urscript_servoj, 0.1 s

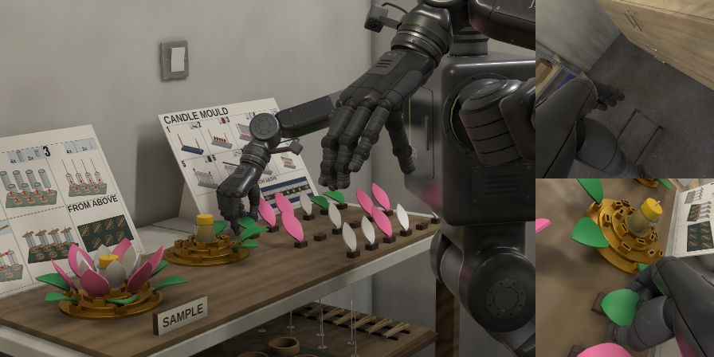R joints 115 98 -131 98 118 -51 -60, 343 -472 32, -1 2 -100, 70 71 0, 17, tips 15 24 124, 15 67 125, 6 44 74, -10 40 66, -21 39 59. L joints 66 119 -28 137 96 -86 57, 242 423 317, 0 0 -100, -87 -50 0, 96, tips 15 12 123, 21 -106 124, 4 -106 125, -13 -107 122, -28 -104 102. Torso joints 317. Base. Camera 436 1410 504, -8 -98 -19, -100 8 -3
servoj([2.0084, 1.7083, -2.2786, 1.7063, 2.0612, -0.8883, -1.0422]) # right
rq_move(210) # right
set_thumb([0.015, 0.024, 0.124]) # right
set_index([0.015, 0.067, 0.125]) # right
set_middle([0.006, 0.044, 0.074]) # right
set_ring([-0.010, 0.040, 0.066]) # right
set_little([-0.021, 0.039, 0.059]) # right
servoj([1.1525, 2.0760, -0.4948, 2.3886, 1.6835, -1.4964, 0.9868]) # left
rq_move(0) # left
set_thumb([0.015, 0.012, 0.123]) # left
set_index([0.021, -0.106, 0.124]) # left
set_middle([0.004, -0.106, 0.125]) # left
set_ring([-0.013, -0.107, 0.122]) # left
set_little([-0.028, -0.104, 0.102]) # left
set_torso([0.317])
set_base([0.000, 0.000, 0.0000])

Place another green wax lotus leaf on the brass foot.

servoj([2.0092, 1.7085, -2.2765, 1.7062, 2.0604, -0.8908, -1.0407]) # right
rq_move(254) # right
set_thumb([0.016, 0.032, 0.123]) # right
set_index([0.016, 0.061, 0.124]) # right
set_middle([0.006, 0.044, 0.071]) # right
set_ring([-0.010, 0.040, 0.063]) # right
set_little([-0.021, 0.039, 0.057]) # right
set_base([0.000, 0.000, -0.0001])
